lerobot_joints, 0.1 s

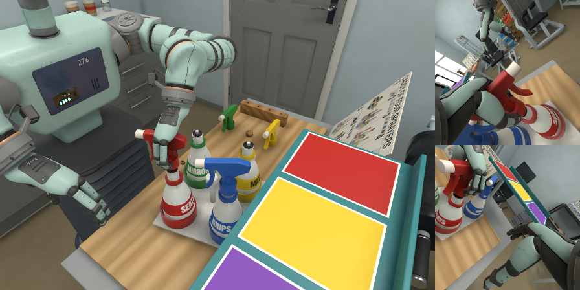R joints 89 91 -64 129 103 -76 72, 455 -232 254, 0 0 -100, 96 27 0, 81, tips 13 -10 103, 20 89 104, 5 89 105. L joints 85 37 -51 100 107 -86 32, 476 -39 228, 0 0 -100, -34 94 0, 29, tips 13 -18 104, 20 -60 105, 5 -59 105. Torso joints 232. Base. Camera 792 -306 607, -44 61 -66, 82 57 -2
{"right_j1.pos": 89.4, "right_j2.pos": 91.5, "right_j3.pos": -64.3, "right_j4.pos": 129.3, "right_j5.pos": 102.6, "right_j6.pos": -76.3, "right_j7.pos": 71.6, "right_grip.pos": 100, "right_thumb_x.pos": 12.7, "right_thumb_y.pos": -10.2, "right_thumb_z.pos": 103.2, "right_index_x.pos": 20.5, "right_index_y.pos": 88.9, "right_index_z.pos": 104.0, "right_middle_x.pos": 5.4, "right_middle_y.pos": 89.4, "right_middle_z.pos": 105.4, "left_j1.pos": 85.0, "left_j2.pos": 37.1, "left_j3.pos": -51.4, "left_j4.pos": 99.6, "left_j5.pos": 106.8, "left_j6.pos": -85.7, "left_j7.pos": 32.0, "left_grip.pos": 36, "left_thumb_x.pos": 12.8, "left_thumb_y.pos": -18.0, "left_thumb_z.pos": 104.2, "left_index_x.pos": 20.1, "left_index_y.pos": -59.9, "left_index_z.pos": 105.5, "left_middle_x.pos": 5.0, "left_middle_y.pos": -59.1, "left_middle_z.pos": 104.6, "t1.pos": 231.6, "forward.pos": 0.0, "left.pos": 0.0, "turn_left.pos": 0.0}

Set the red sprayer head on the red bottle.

{"right_j1.pos": 89.4, "right_j2.pos": 91.5, "right_j3.pos": -64.3, "right_j4.pos": 129.3, "right_j5.pos": 102.6, "right_j6.pos": -76.3, "right_j7.pos": 71.7, "right_grip.pos": 100, "right_thumb_x.pos": 12.7, "right_thumb_y.pos": -10.5, "right_thumb_z.pos": 103.1, "right_index_x.pos": 20.4, "right_index_y.pos": 89.1, "right_index_z.pos": 103.9, "right_middle_x.pos": 5.4, "right_middle_y.pos": 89.6, "right_middle_z.pos": 105.3, "left_j1.pos": 84.0, "left_j2.pos": 36.9, "left_j3.pos": -51.6, "left_j4.pos": 99.7, "left_j5.pos": 105.8, "left_j6.pos": -85.1, "left_j7.pos": 31.5, "left_grip.pos": 17, "left_thumb_x.pos": 13.9, "left_thumb_y.pos": -31.6, "left_thumb_z.pos": 101.4, "left_index_x.pos": 19.0, "left_index_y.pos": -52.2, "left_index_z.pos": 104.0, "left_middle_x.pos": 5.0, "left_middle_y.pos": -53.6, "left_middle_z.pos": 102.9, "t1.pos": 231.6, "forward.pos": 0.0, "left.pos": 0.1, "turn_left.pos": 0.0}
